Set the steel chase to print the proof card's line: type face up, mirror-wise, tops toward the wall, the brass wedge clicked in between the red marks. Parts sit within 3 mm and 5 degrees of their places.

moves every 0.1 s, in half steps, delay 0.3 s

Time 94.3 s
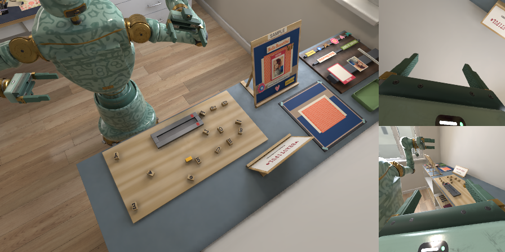C562 R381652367599507515516480403110e262669385 L504628400527507404590533527110e517684481

hold
B501500502
B505502509
R500500500 L500500500 B511504517
B515505524
B519506531
B523507537
B525509542
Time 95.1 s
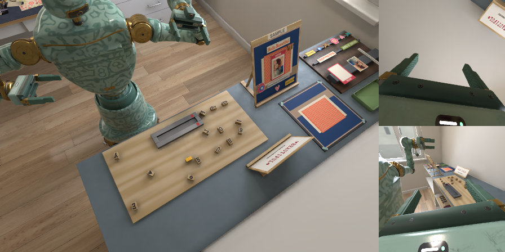C562 R388652363598507519520480404110e269669376 L510628403531507405589533532110e519684484

B527510544
B528509545
B527509544
B525509540
B522508536
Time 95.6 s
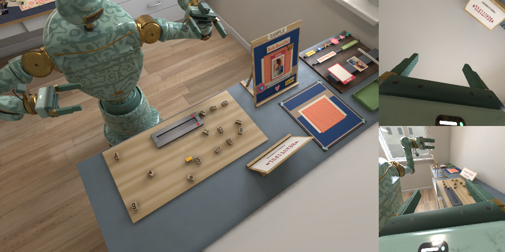C562 R414652355594507534535480408110e294669349 L528628413545507411583533545110e525684495

B518506530
B514504524
B509503515
hold
hold
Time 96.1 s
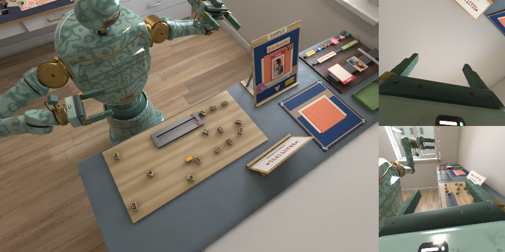C562 R436652352589507546546480413110e317669331 L542628423556507418576533555110e528684504

hold
hold
hold
hold
hold
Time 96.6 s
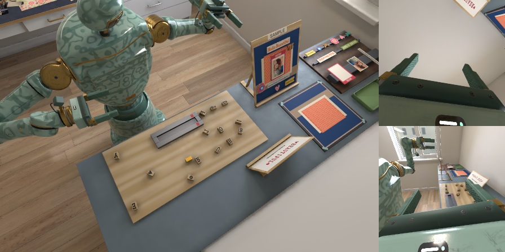C562 R437652352588506547547480414110e320669330 L542628424557507418576533556110e528684505

R509508488498508505460 L507508484501506502460
R520518478497516511460 L516516463502516503460
R522522474496520518460 L519522439504524503460
R520522475496524521479 L513524420505530502479
R518520474497528523500 L501522408506534499500
R516518475497530523500 L491516406506532494500
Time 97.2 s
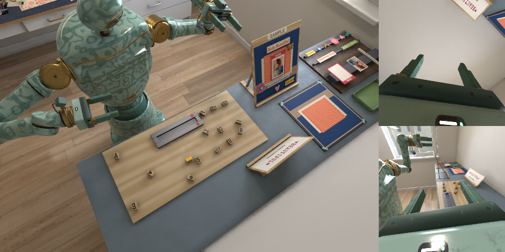C562 R440654348591512540541481411062e321668328 L545630419550509414580534550070e529685504

R515516478497526520500 L485512419506528494500
R513514482499520514500 L481508437504522495500
R507512484501518513500 L481506444503518494500e493392524
R506510485501518513500 L483504450505516493500e466326546
R507508487500516512500 L482504455506516494500e456316524
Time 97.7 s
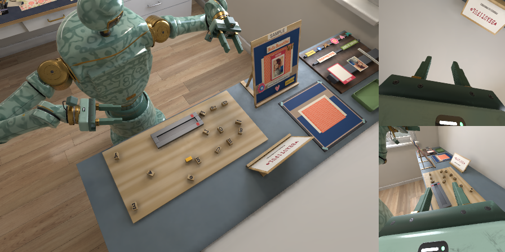C562 R445660342593531517523485404051e327667324 L543636395525515404591529528050e532672504

R508510486500514512500 L480506452506514494500e474368487
R510510485500516512500 L478510448506516494500e496420463
R511512483502520515500 L473516439510520494500
R512516480503524519500 L465524428516522491500
R513518474504528520500 L461538421522524490500
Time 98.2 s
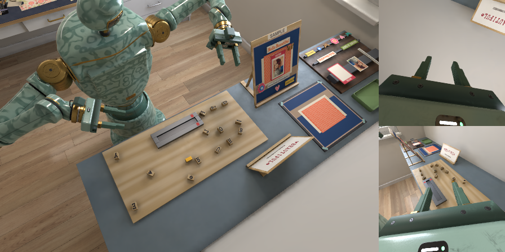C562 R448662338591542504509488401051e333667320 L538638382511521403596523516050e526634506

R515520473505530522500 L466546427527522492500
R516520475505532522500 L475554443528520493500
R512518477507532521500 L481560458529516495500
R512518477509530520500 L493564472532512496500
R512518477509530520500 L503564485534510495500
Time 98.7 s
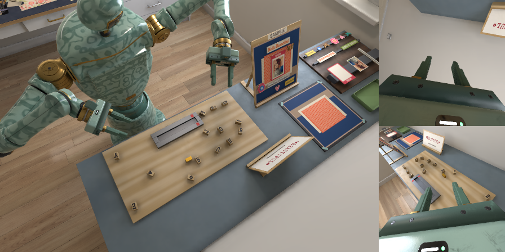C562 R452668331580558485487492401051e348665313 L530648363495539408599515501050e531624484

R512520477511532519500 L512562498533508493500
R512518480512532521500 L518558508533508493500
R512518480513530520500 L523554517534508490500
R512518480514530517500 L527548524533506489500
R512518480513532516500 L535542533532506487500
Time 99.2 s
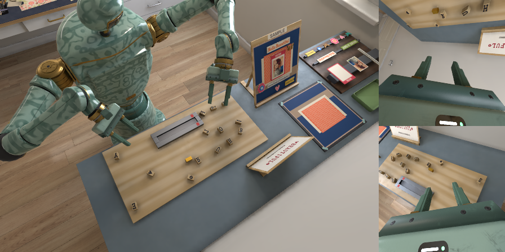C562 R455673325561574470460496409051e363658310 L531665359489565425599511494050e533622471

R511516483513532516500 L542536543532508487500
R512516484516530516500 L544528546530508488500
R511516483515528515500 L539520542524506489500
R507510487510522510500 L528510530517502493500
R503504496 L514504517
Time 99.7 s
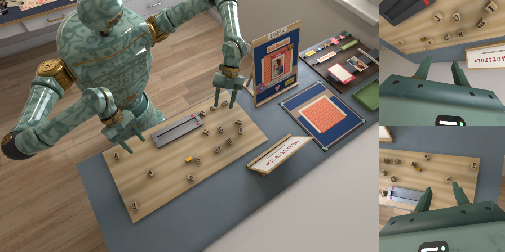C562 R459678319538586467435500424051e375653310 L541678367492585449599503489050e531620466

hold
hold
R500498500
hold
hold
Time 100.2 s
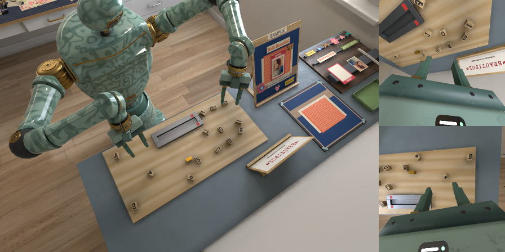C562 R460680317529590469426500433051e379652311 L546680373495590457599500487050e531619465

hold
hold
L498498501
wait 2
R500502500500502500500 L500496504499502498500
R503514496500508500500 L497492520498506497500
R504528491500518500500 L496486541496512497500
R505532488500528500500e514504501 L492476568493518495500
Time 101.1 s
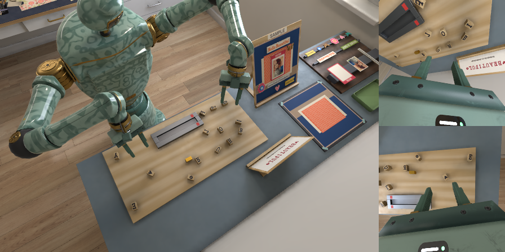C562 R460681317529590468426500433051e379652311 L546680373495590457599499487050e531619466

R505532488500534500500e515492503 L490470585489524492500
R504532491500536500500e521488504 L488470594491528491500
R505534488500536500500e524490505 L489472595490528490500
R504536486500538500500e524492505 L488478594491530489500
R505534488500538500500e527488508 L486484595490532487500
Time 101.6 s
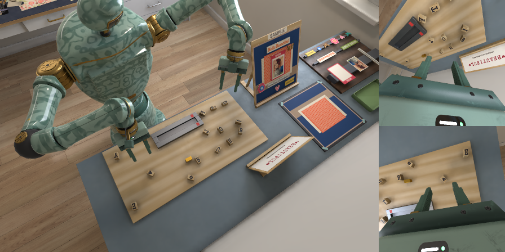C562 R462689314519591462411500455051e383652311 L544673391492587451595492469050e530625488

R503532489500536500500e527492508 L488492589491532484500e500620566
R503534489500536500500e527494508 L486502578492532482500
R505536488500538500500e530496509 L487514562494530481500
R505534488500538500500e533498509 L486524549494530481500
R504532491500536500500e530506509 L490540535496528480500
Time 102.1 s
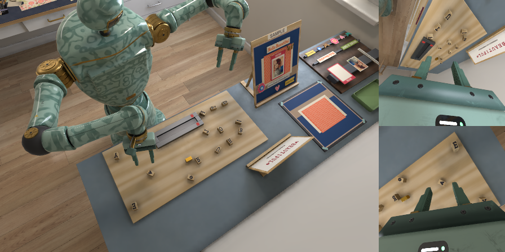C562 R463699311505591458401500488051e390650313 L541670414489583445580474446050e530655508

R504532491500536500500 L493552520496528477500
R503534489500536500500 L494562501497526474500
R502536492498536501500e531510510 L497572481499524473500
R500530496498534501500e526504510 L502576462501522472500
R497522499499530498500e520508507 L506576449502518471500
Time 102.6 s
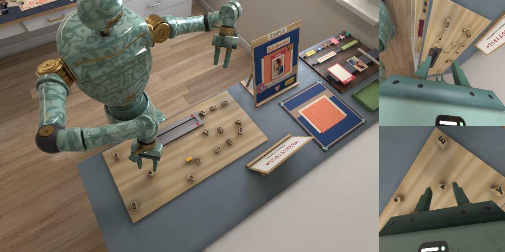C562 R464709307490591460403500524051e399653316 L539681421491581441556455430050e528684506

R498516501499518498500 L508568436505516472500e516494480
R498510501500506500500 L510558428508514473500e529480466
L516540429510512474500e536486446
R498502501 L519524435511510475500e535502428
L523510435513508474500e533506415
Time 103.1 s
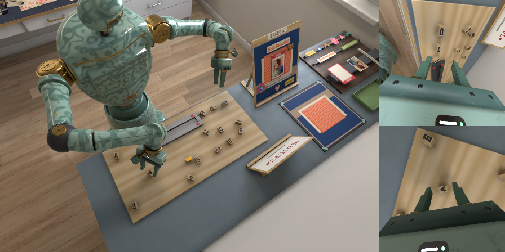C562 R464715307481591462410500544051e404655317 L540700406502584445529447420050e530685501

L529496433518508474500e533496404
L535482435522510474500
L537476443522510474500
R500498500 L539476451523510476500e522446424
L544482455526510476500e518434433
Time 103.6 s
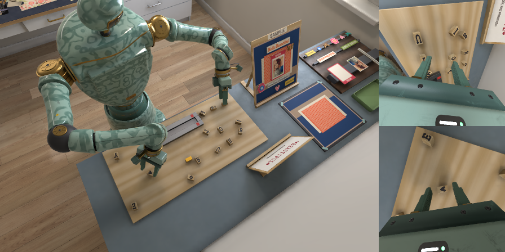C562 R464715307481591462410500544051e404655317 L547702388518589458509456411050e539684477

L547494458527510478500e511440434
L549510457527512478500e504450434
L551526456526514481500e498458435
L550540454527516483500e493464433
L547546458524514485500e491470434
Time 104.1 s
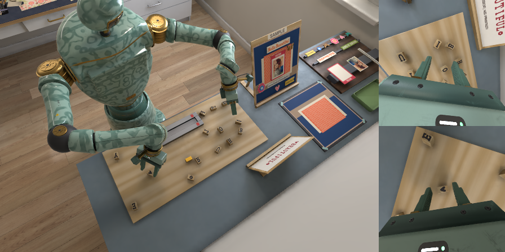C562 R464715307481591462410500544051e404655317 L559701374533591477490479403050e543669457

L540544462518512488500e489478442
L528536476511508491500e489490460
L513526490504504495500
L504518500
L500512500
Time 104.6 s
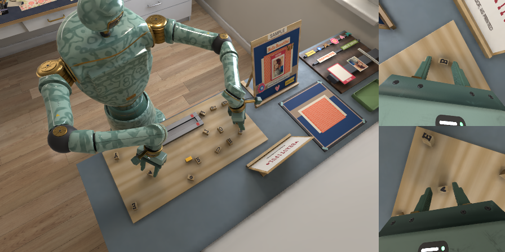C562 R465715307481591462410500544051e404655317 L569713363542590491477501403050e540663441

L500506500
L499502503
L499500503
hold
hold
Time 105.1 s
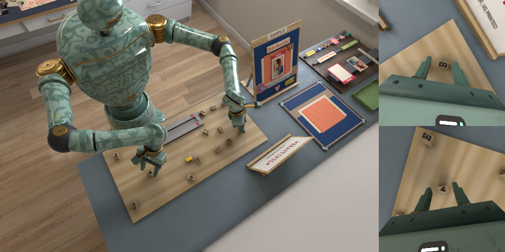C562 R464715307481591462410500544051e404655317 L570716363543590491476501403050e540664441

R500512500
R501526502
R501528502
R500524500
R498518501
R498510501
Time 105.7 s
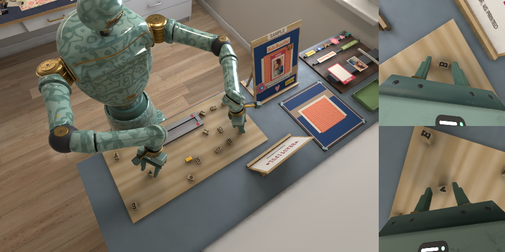C562 R465719307481591462410500544051e404658317 L570716363543590491476501403050e540664441

hold
R500500500
R500500500502500499460
R499498503502500499460
R498498501500500500460
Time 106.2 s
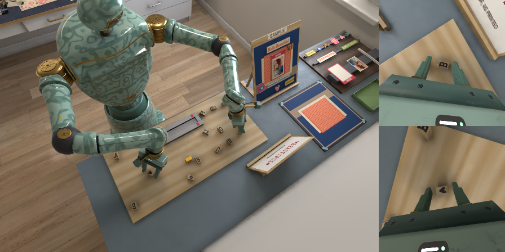C562 R465723307481591462410500544051e404660317 L570716363543590491476501403050e540664441

R498498501500500500490
R500498500500500500490
R498498501500500500490
hold
hold
hold
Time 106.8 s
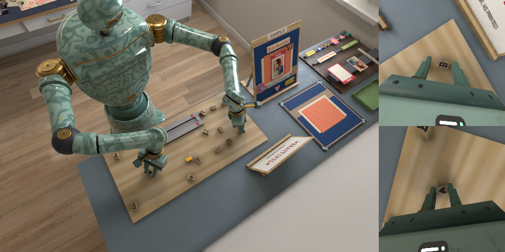C562 R465723307481591463410500544029e404660317 L570716363543590491476501403050e540664441

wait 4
R501498502
hold
hold
hold
R498478501
R498458501
R500450504500492500500
R502452508500482500500
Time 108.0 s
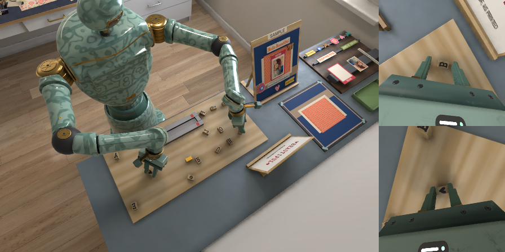C562 R465722307481591463410500544029e404658317 L570716363543590491476501403050e540664441

R503462510500474500500
R503474514500466500500
R504482516500464500500
R505484518500464500500
R506486519500464500500
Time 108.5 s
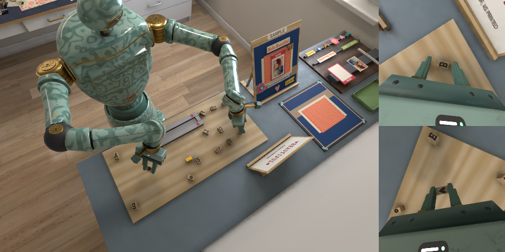C562 R465711308488591460404500530029e401651317 L570716363543590491476501403050e540664441

R505488522500464500500
R505490522500464500500
R506492524499464498500
R505492525500462500500
R505492525500462500500
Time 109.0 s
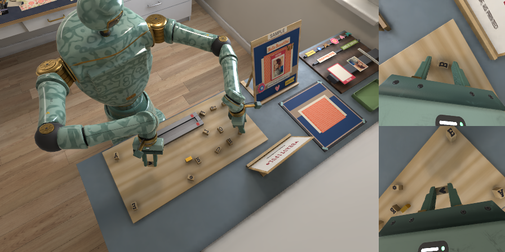C562 R467707314502591458400500495029e397649315 L570716363543590491476501403050e540664441

R505494525502464499500
R505496525502464499500
R506498527500464500500
R506498527500464500500
R506498527500462500500
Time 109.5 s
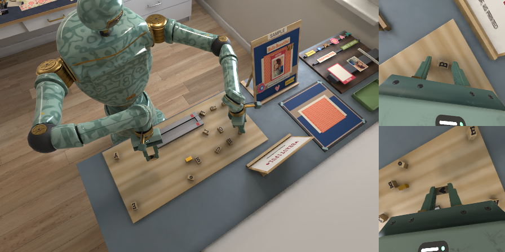C562 R469705320516591461408500461029e392649314 L570716363543590491476501403050e540664441

R506498527500462500500
R504498528502464499500
R504498528502464499500
R504500528500464500500
R504500528499462498500
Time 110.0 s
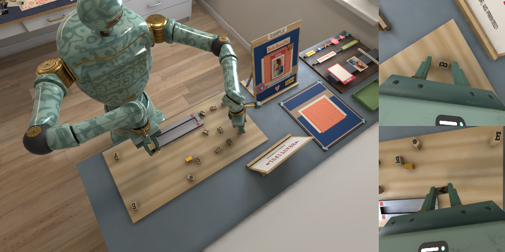C562 R471705327529591469427500431029e389650313 L570716363543590491476501403050e540664441

R504498528501462497500
R504498528502464499500
R504500528500464500500
R504502528500464500500
R504502528500464500500
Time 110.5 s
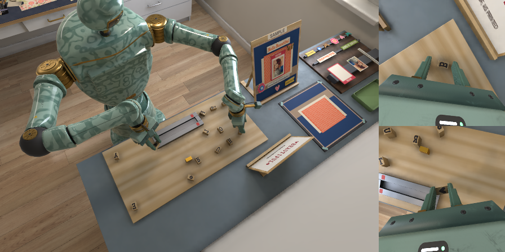C562 R472705334538590481455500411029e386652312 L570716363543590491476501403050e540664441

R502500529500464500500
R502500529500462500500
R502502529502462499500
R501504527502464499500
R501506527500464500500
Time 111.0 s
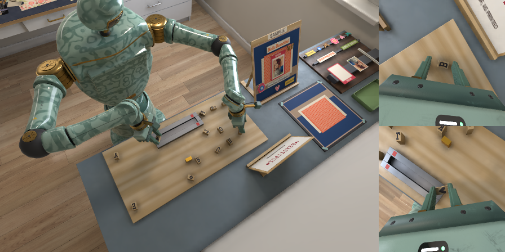C562 R473706342542590495488500401029e385654312 L570716363543590491476501403050e540664441

R503508526500464500500
R502510524500464500500
R501514518502464499500
R500520512502464499500
R499522507500466500500
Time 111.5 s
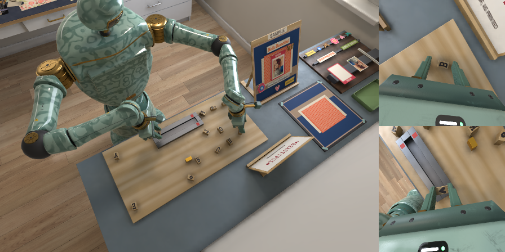C562 R474708349541590510523500403029e386656312 L570716363543590491476501403050e540664441

R498522505500470500500
R497516504500482500500
R498508501
R498504501
R498502501500500500500
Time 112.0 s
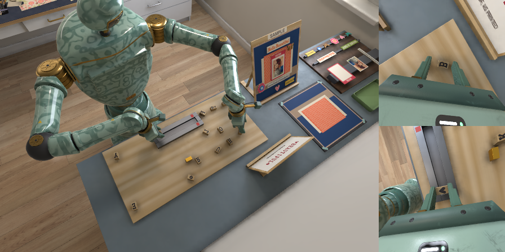C562 R474713351537590522552500414029e387660312 L570716363543590491476501403050e540664441

hold
hold
R500510500 L496510493
R499522498498498501500 L495522487499500498500
R499522498 L497526490
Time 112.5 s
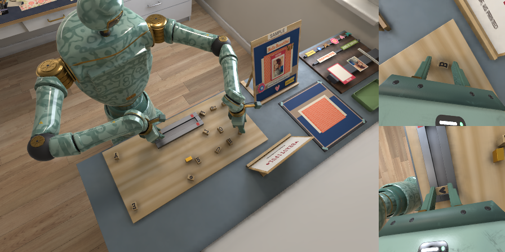C562 R474714351536590523553500415029e387660312 L570716363543590491476501403050e540664441

R500514500 L499522498
R498512501 L498516501e501500502
R495512498 L498510501498500501490e501492502
R494510497
R492506498 L498498501500500500460
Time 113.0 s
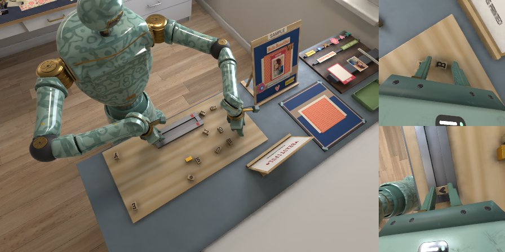C562 R474719351536591522553500415029e387663312 L569722361543590490476501403050e540667439

R495506498 L498500501500502500460
R497504499
L498500501500500500500
hold
hold
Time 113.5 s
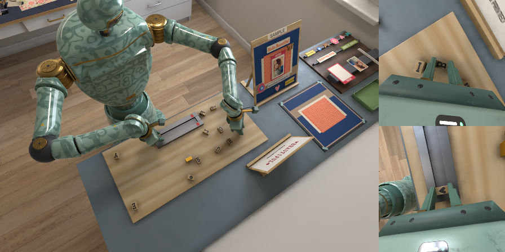C562 R473722350536591522553500415029e386664311 L569723361543590489476500403029e540666439

R501500502500500500515 L498478501
R501496502500500500521 L496456500
R498478501 L481432499500494500500
R496458497 L460422497500488500500
R492440482500502500500 L430438493500482500500
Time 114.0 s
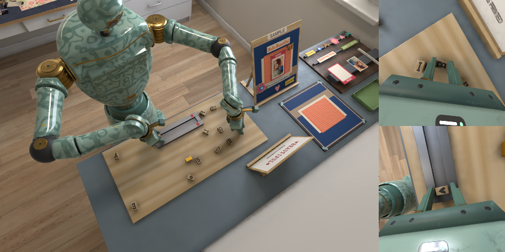C562 R473722350536591522553500415050e386664311 L569719361543590490476500403029e540664440

R489430460501504497500 L407462490501478502500
R483444432501504497500 L395482488501478502500e481466458
R477468412500506500500 L391494490500478500500e478470457
R473486403500506500500 L389498490500476500500e473476447
R471494399502506499500 L389498490501476502500e467474445
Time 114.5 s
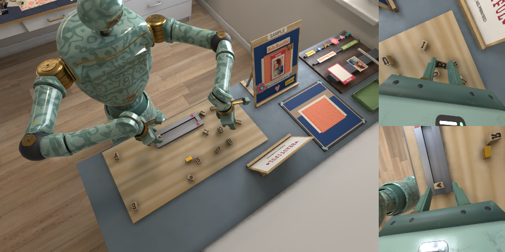C562 R471707342537590522551499414050e380657311 L550705359544590496492500400029e537653434

R471500399502506499500 L390500488501478502500e463482441
R472500401500506500500 L388500489501478502500e460492440
R472500401500506500500 L392500491500478500500e457500439
R473498398499506498500 L391498490500478500500e451494440
R471498399499506498500 L389498490501478502500e441484439
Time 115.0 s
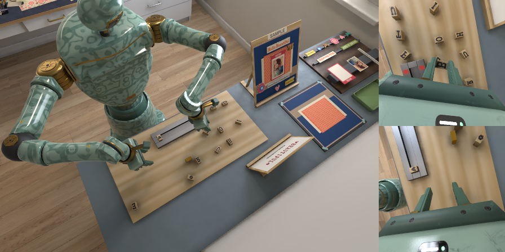C562 R463705314539590521547501412050e369657310 L520705357544590506513500401029e528648419

R472500401 L389500490501476502500e438490443
R475504402499506498500 L392506491500478500500e440508446
R477512405 L398512493500478500500e437510448
R479524420498506501500 L413524496500480500500e445512459
R482532443498506501500 L434534500500482500500
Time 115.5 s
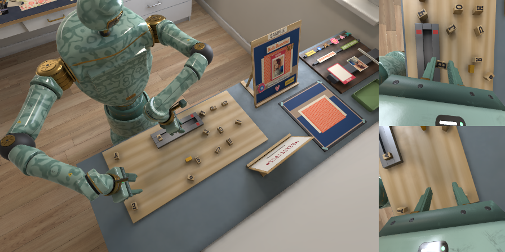C562 R455705287542589520542500409050e368658310 L490706355542589515534500406029e512647403

R492532473499504498500 L467534502499484503500
R500526491499504498500 L490528503499482503500
R502516499 L499516503500488500500
R501510502 L499510503
R499504503
